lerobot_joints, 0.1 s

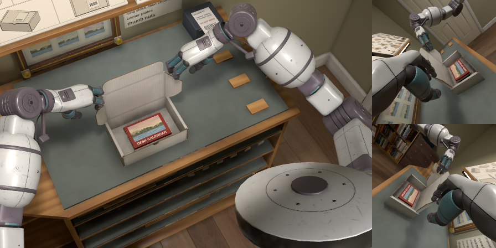R joints 74 36 -32 97 89 -78 -53, 764 -116 1043, 25 22 -94, 1 97 23, 39, tips 21 28 153, 30 88 154, 6 88 155. L joints 81 51 -44 94 105 -69 -62, 764 210 1048, 25 -23 -94, -2 97 -24, 40, tips 22 -28 153, 30 -88 154, 6 -88 155. Torso joints 462. Base. Camera -51 345 2261, 45 -26 -85, -46 -89 3
{"right_j1.pos": 74.4, "right_j2.pos": 36.1, "right_j3.pos": -32.1, "right_j4.pos": 96.6, "right_j5.pos": 88.6, "right_j6.pos": -77.6, "right_j7.pos": -52.8, "right_grip.pos": 33, "right_thumb_x.pos": 21.0, "right_thumb_y.pos": 28.2, "right_thumb_z.pos": 153.4, "right_index_x.pos": 29.6, "right_index_y.pos": 88.1, "right_index_z.pos": 154.3, "right_middle_x.pos": 6.1, "right_middle_y.pos": 87.8, "right_middle_z.pos": 154.6, "left_j1.pos": 80.8, "left_j2.pos": 50.6, "left_j3.pos": -43.7, "left_j4.pos": 94.1, "left_j5.pos": 104.7, "left_j6.pos": -69.3, "left_j7.pos": -61.7, "left_grip.pos": 33, "left_thumb_x.pos": 21.5, "left_thumb_y.pos": -27.8, "left_thumb_z.pos": 153.5, "left_index_x.pos": 29.8, "left_index_y.pos": -88.0, "left_index_z.pos": 154.4, "left_middle_x.pos": 5.7, "left_middle_y.pos": -87.8, "left_middle_z.pos": 154.7, "t1.pos": 461.8, "forward.pos": 0.0, "left.pos": 0.0, "turn_left.pos": 0.0}

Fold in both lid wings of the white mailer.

{"right_j1.pos": 75.5, "right_j2.pos": 34.8, "right_j3.pos": -31.8, "right_j4.pos": 91.6, "right_j5.pos": 91.9, "right_j6.pos": -79.9, "right_j7.pos": -47.0, "right_grip.pos": 34, "right_thumb_x.pos": 21.2, "right_thumb_y.pos": 27.7, "right_thumb_z.pos": 153.4, "right_index_x.pos": 29.6, "right_index_y.pos": 88.4, "right_index_z.pos": 154.3, "right_middle_x.pos": 6.1, "right_middle_y.pos": 88.1, "right_middle_z.pos": 154.6, "left_j1.pos": 81.8, "left_j2.pos": 48.7, "left_j3.pos": -43.9, "left_j4.pos": 88.9, "left_j5.pos": 108.0, "left_j6.pos": -72.2, "left_j7.pos": -56.1, "left_grip.pos": 34, "left_thumb_x.pos": 21.6, "left_thumb_y.pos": -27.4, "left_thumb_z.pos": 153.5, "left_index_x.pos": 29.8, "left_index_y.pos": -88.3, "left_index_z.pos": 154.4, "left_middle_x.pos": 5.7, "left_middle_y.pos": -87.9, "left_middle_z.pos": 154.8, "t1.pos": 461.8, "forward.pos": -0.1, "left.pos": -0.1, "turn_left.pos": 0.0}
